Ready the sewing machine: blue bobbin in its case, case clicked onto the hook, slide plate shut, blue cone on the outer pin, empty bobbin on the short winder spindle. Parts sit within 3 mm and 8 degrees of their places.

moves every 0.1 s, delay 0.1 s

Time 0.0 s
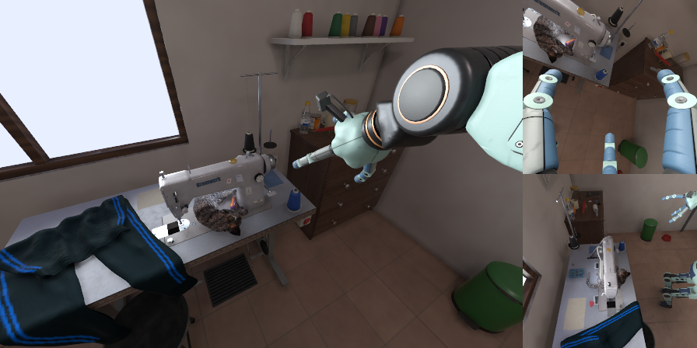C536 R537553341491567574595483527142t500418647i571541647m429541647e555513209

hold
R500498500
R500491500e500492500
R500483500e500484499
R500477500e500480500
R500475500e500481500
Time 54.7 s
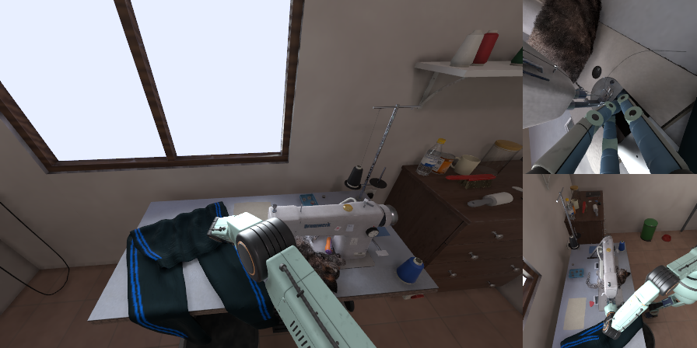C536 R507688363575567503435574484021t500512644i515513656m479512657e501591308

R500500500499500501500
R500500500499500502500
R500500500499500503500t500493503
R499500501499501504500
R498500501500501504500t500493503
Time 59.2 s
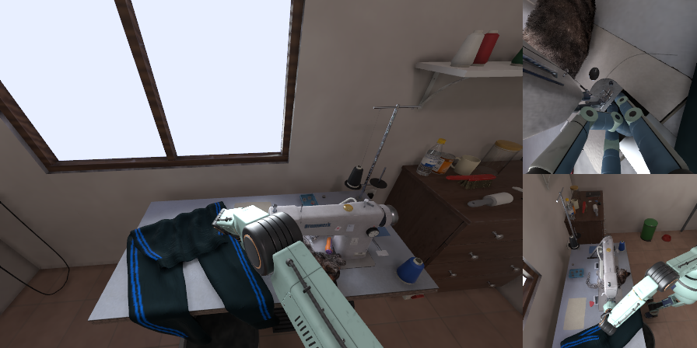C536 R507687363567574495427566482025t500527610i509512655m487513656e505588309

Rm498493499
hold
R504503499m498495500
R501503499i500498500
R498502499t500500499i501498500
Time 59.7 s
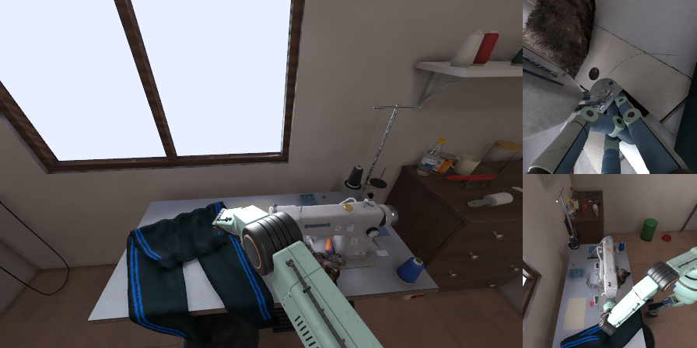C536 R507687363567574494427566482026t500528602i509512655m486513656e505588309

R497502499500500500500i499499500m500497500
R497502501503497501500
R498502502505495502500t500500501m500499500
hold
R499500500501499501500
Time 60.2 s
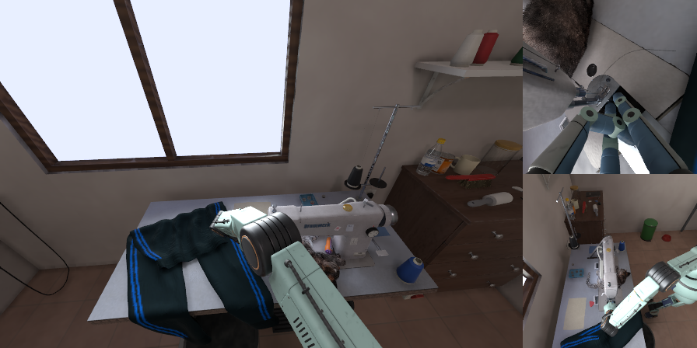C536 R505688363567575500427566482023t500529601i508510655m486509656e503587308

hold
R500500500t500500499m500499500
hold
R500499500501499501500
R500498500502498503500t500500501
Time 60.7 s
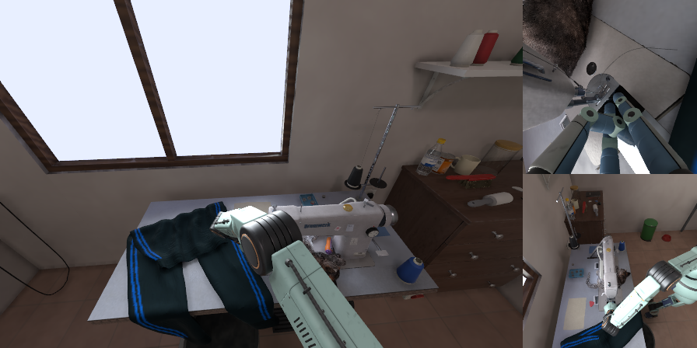C536 R505688363566575501426565482023t500529601i508510655m486508656e503586308

R499492500502498506500
R498485499501498507500
R495483499
R491484499500500500500t500500499
R486489499
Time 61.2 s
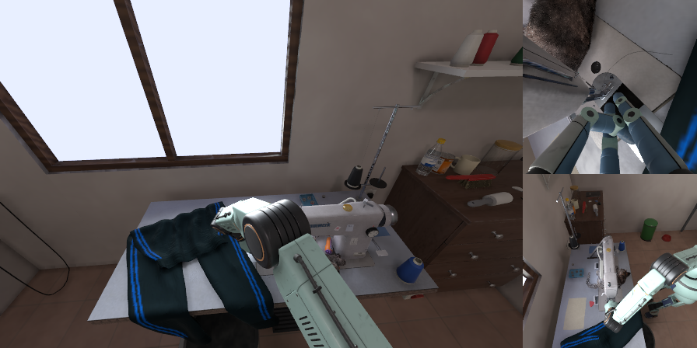C536 R503682363560580505422559481023t500529603i508510655m486508656e505576306

R483494499500500501500
R482499499500500502500t500500501
R483502499500500502500
R488504499500500502500
R495505499
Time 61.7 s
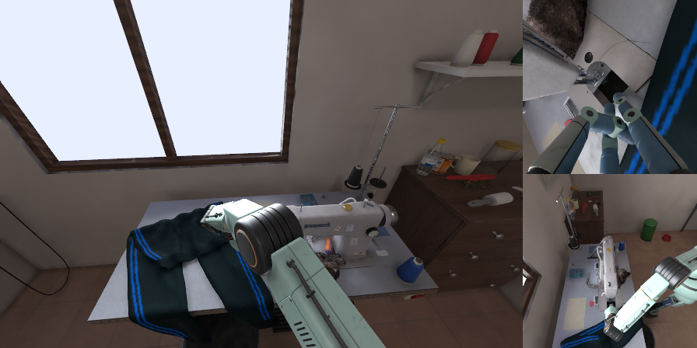C536 R494680362558581505421558481023t500529603i508510655m486508656e502577304

R499505500t500500499
R499504500
R500502500
hold
Rt500500501
hold
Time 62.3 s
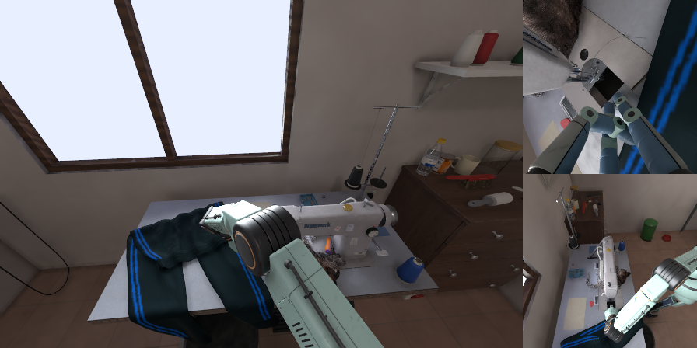C536 R493681362557582505420557481021t500529602i508510655m486506655e501579304

hold
R503501500t500500499
R506501501499500499500
R510502501500500497500
R513502501500500497500t500500501
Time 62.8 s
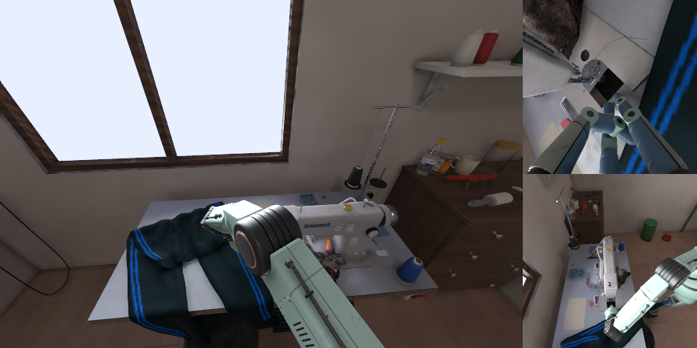C536 R494681362558581505421558481021t500529602i508510655m487506655e502579305

R514501501500500496500
R514501501500500495500
R512501501500500494500
R510501500501500494500t500500499
R508501500501500495500
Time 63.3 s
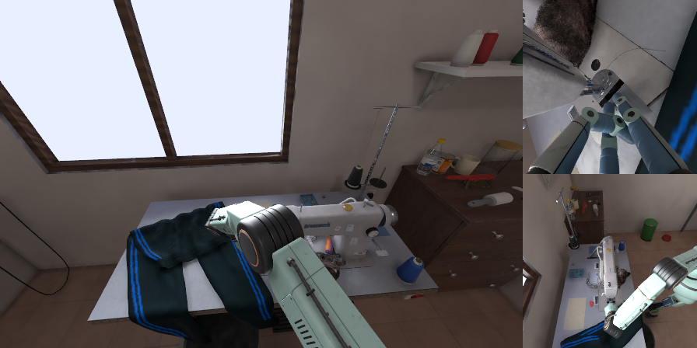C536 R502682363565575505426565481021t500529603i508510655m486506655e503580306

R505501500500500497500
R504501501500500498500
R503501501
R502501500500500499500
hold
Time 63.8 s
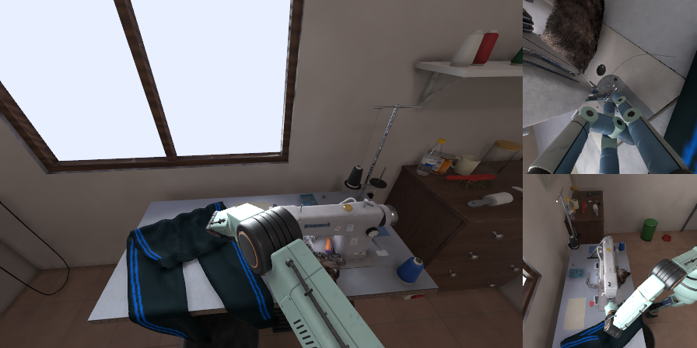C536 R504682363569573506429568481021t500529602i508510655m487506655e503581306

hold
R500498500
R500496500
R499493500t500500501
R496490499500499500500
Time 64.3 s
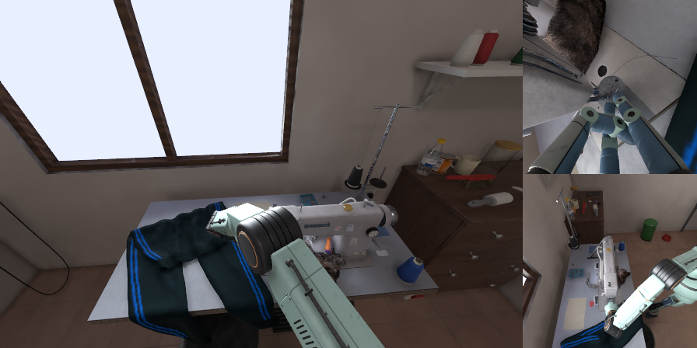C536 R504681363569572506430569481022t500529602i508510655m486507656e503581306

R487488496500496500500
R477486491500492500500
R471480482499486501500t500500499
R471473473499480501500t500499499
R479468466499476503500
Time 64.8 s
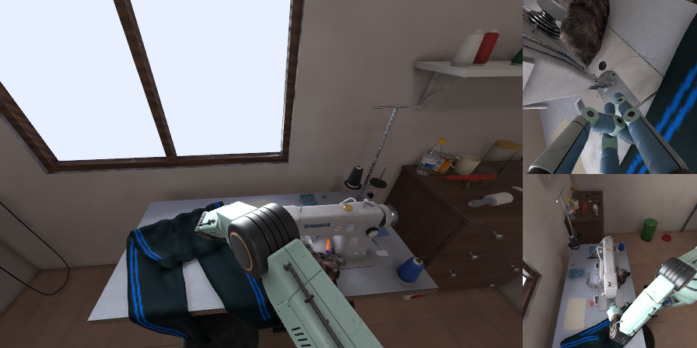C536 R494672357567573517433568469022t500529602i508510655m486508656e498567297

R489466462499476505500
R498462464501483511500t500500501
R503458469503492519500
R510458480504504526500
R515460491505515531500t500500499
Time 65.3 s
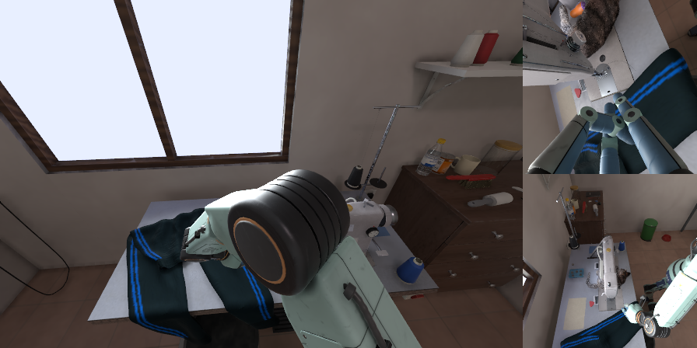C536 R489653341544581538435558451022t500528603i508510655m486508656e509539281

R517461497505521534500
R518463498505522533500
R519465498505522532500
R522466498505523532500t500500501
R531471497505525529500
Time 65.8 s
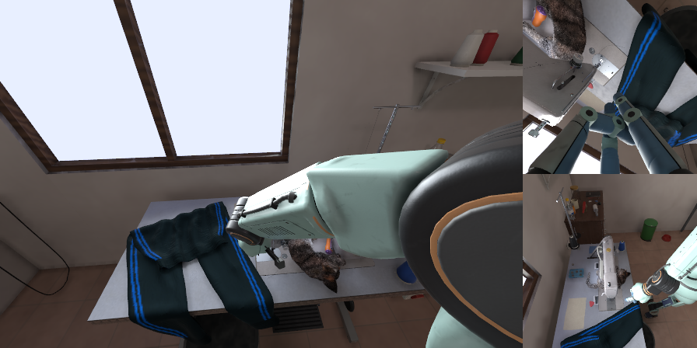C536 R497633338503592539402509485022t500528602i508510655m486508656e537518262

R540477496504527525500
R547485495502527518500t500500499
R549493495501525511500
R551498495500524508500
R552499495499523506500t500500501
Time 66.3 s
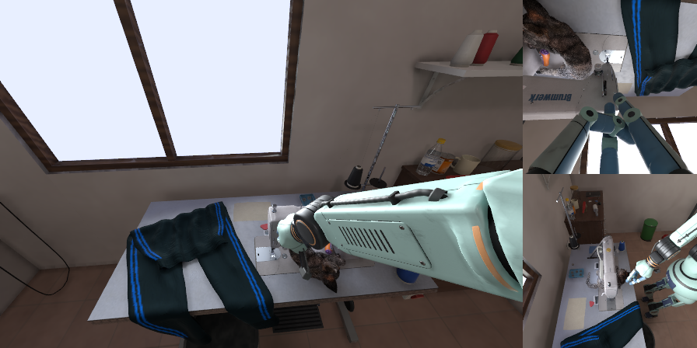C536 R519621336487586549411468532022t500528602i508510655m486508656e551512242

R552500495498522505500
R553501495498522505500
R553500495498523505500
R553500495498523504500t500500499
R553501495499522504500
